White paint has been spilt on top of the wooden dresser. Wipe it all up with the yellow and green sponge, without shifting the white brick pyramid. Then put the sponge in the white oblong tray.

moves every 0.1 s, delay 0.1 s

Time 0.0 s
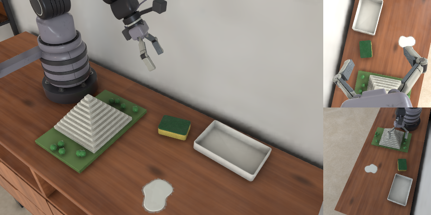C542 R496599404549584478481485403092

hold
R500503501500500499500
R501508502
R500511503500500498500
R500512504
R500512504500500498500
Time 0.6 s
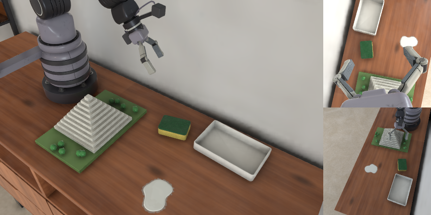C542 R496603405551583478481486403092

R500513504501500497500
R501516504501500497500
R501519506500500496500
R501527508501500495500
R501537510501501493500
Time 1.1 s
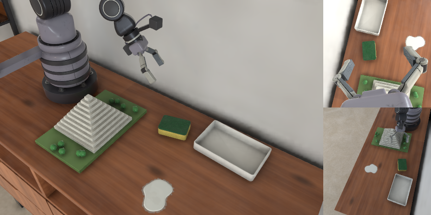C542 R497612408556580479480488403092

R501544512501501491500
R501549513502501490500
R500550513502500490500
R500549513503500490500
R500541511503500492500
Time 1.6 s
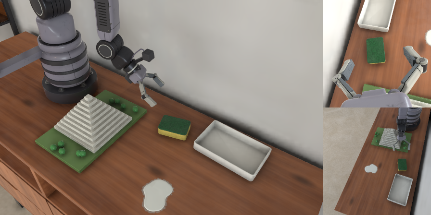C542 R497637415569570480477495403092

R501532509502500493500
R501519506
R500508503
hold
hold
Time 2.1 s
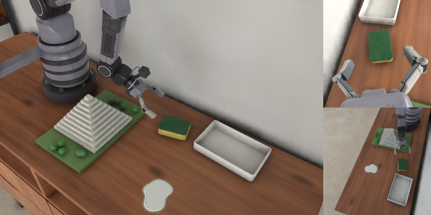C542 R497649419574565482477499403092

R501501499
R505507498
R511515497501500500496
R515520496
R516522496500500499494
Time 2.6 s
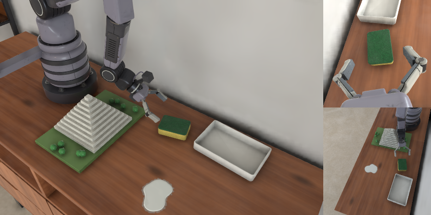C542 R500654418574565483477500403089

R517523496
R516522495
R514518496
R510514498500500500462
R506508499
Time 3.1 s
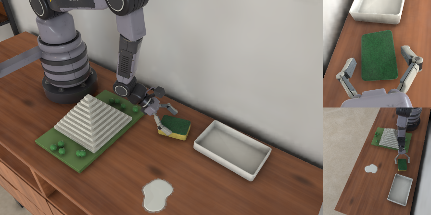C542 R509665415575564482477500403084

hold
hold
hold
hold
R500501500
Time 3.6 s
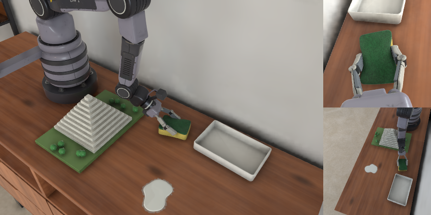C542 R509666415575564482477500403050

hold
R500500499
R500491495
R500480489500502501500
R499474478500505500500
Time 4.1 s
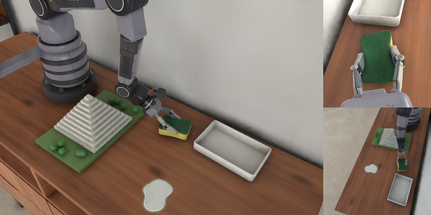C542 R509664414574564482476500403049

R497474467500507500500
R495483459500509500500
R493493454500510500500
R490499453500510500500
R488500452500511500500
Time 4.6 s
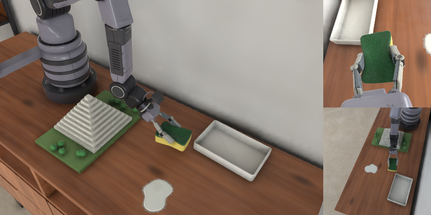C542 R507655393571565471462500408049

R486500453500511500500
R484500453500510500500
R481500454500510500500
R479500455500510500500
R478501456500510500500
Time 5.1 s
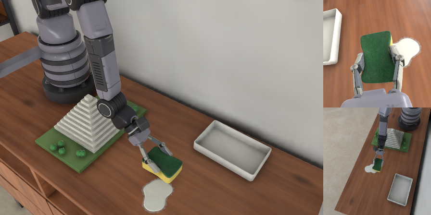C542 R498655368564565458445500417049

R476503457499509500500
R476507460499509501500
R477510464500508500500
R480509471500507500500
R485508481500505500500
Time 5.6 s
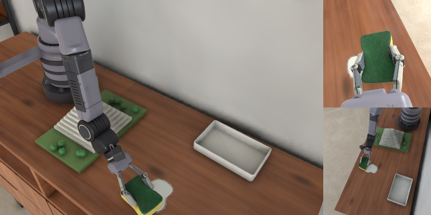C542 R485658346556564448432500427049

R492505490
R498501497
hold
hold
R501510500
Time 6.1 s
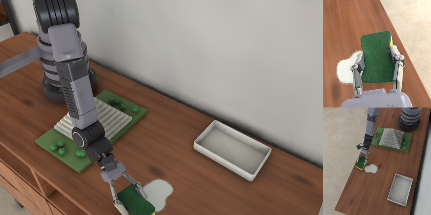C542 R482660342554565446430500429049

R501519500
R502519502
R504515504500499500500
R505509505
R506505508500498500500
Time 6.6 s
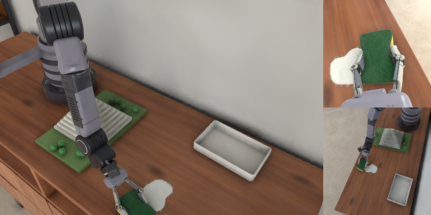C542 R483667343555564446430500429049

R507503509
R508503509501498501500
R508503509501498501500
R507503509501497500500
R507503509
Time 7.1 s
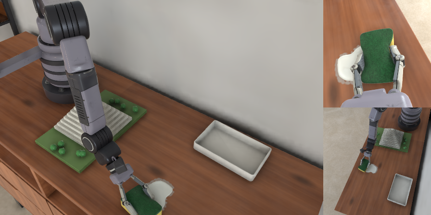C542 R486667346556564448432499426049

R507503510501498500500
R507502510501498501500
R507502509501498501500
R507503509500498500500
R507502509500498500500
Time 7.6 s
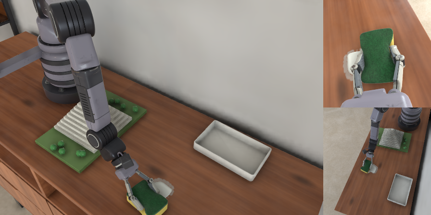C542 R490668350558564450435499424049

R506502510501497500500
R506502509
R504503506
hold
hold
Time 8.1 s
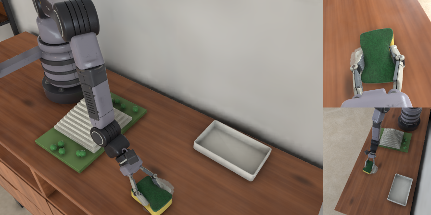C542 R492668353559564451437500423049

hold
hold
hold
hold
hold
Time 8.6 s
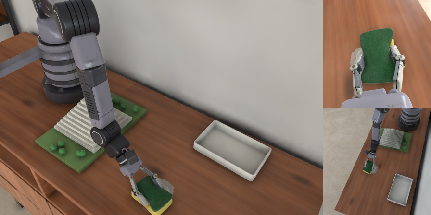C542 R492668353559564451437500423049

hold
hold
hold
R502492504501499500500
R506483508501498500500
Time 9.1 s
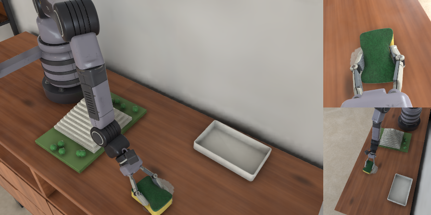C542 R492667354559564451437500422049

R514486517500496500500
R519496524500494500500
R515508519500495500500
R507516509500497500500
R504514502
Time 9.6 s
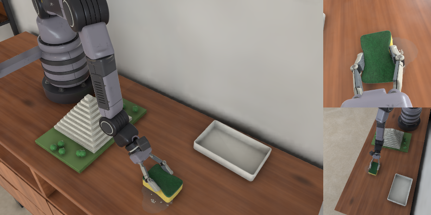C542 R499665362563564456443500418049

R503507498
R500504497
R496503497500501501500
R493502500
R492502505501501500500
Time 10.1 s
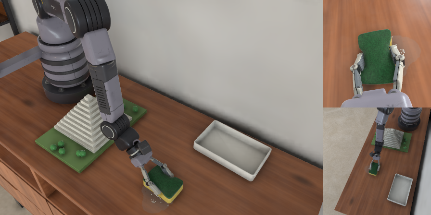C542 R499668362563564456443499418049

R494503509501500500500
R498503511
R505503510500498501500
R511502505501497501500
R513502497
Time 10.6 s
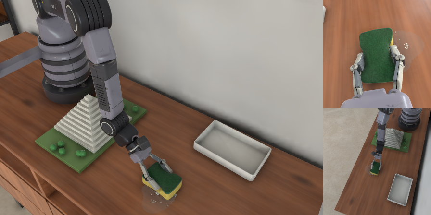C542 R499668365564564457444500417049

R512502490
R506502486500501500500
R498501485500502500500
R490501490500503500500
R484502497500503500500
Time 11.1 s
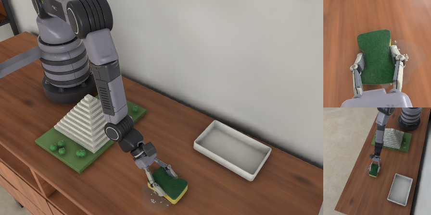C542 R502668360563565457444500417049

R483502505
R487502512
R494502515500499501500
R502502515500498501500
R510503510501497500500
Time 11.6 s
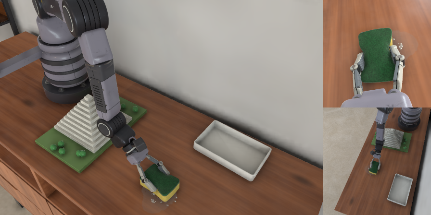C542 R497667364563564456443499418049

R516503503501497500500
R516502496
R514501492
R512501488
R509502486
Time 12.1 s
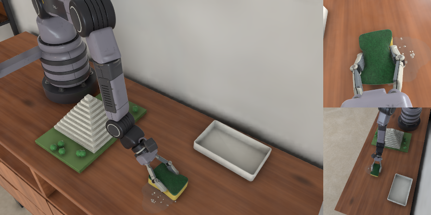C542 R504668363564564458445500416049

R502502485500501500500
R495501485500503500500
R491502486500504500500
R489502486500504500500
R487502486500503501500
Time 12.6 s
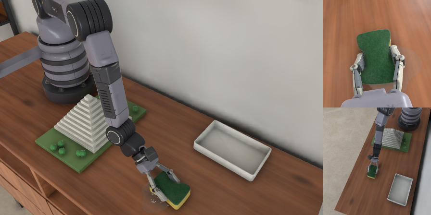C542 R503668356563564456443500418049

R486502486501503501500
R485502490501504500500
R484502494500504500500
R484502501
R484502507500502501500
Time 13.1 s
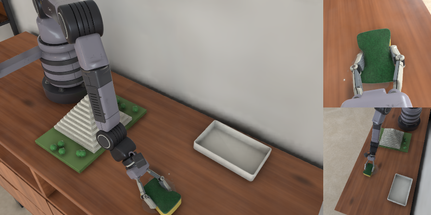C542 R496668351561564453438500421049

R485502510
R486503511
R488503513
R491502515
R498502515501498501500
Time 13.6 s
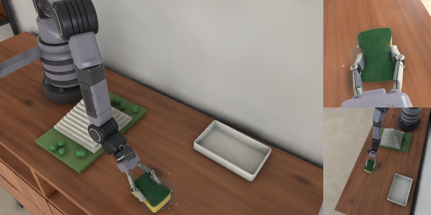C542 R490668357560564452437500422049

R506503515501497501500
R510503515501497500500
R511502515501496500500
R511502514500496501500
R512502513500496501500
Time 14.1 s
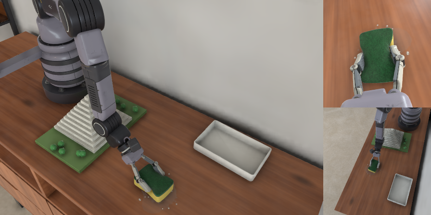C542 R494668364562564455442500419049

R513502510501497500500
R514502505501497500500
R515502498
R514502492
R513502490
